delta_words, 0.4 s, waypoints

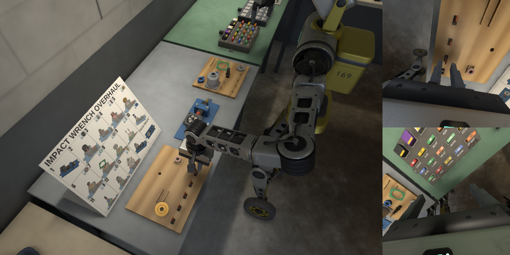R 375 722 1320, 0 100 0, 81 0 58, 110. L 16 830 470, 0 100 0, -91 0 41, 20. Base. Camera 911, 0 79 62, 100 0 0

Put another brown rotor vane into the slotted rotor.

R right 0 ccw 1 L down 10 tipaway 0 close 9 B500500500
